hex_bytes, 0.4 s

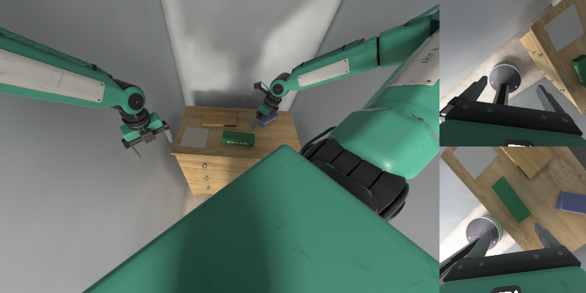R 194 518 537, -21 97 9, 59 6 81, 95. L -233 427 307, 0 100 0, 80 0 60, 110. Camera 744, 0 81 59, 100 0 0

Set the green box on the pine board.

9C07FDA228E0A1454122E8027FC801800800800000
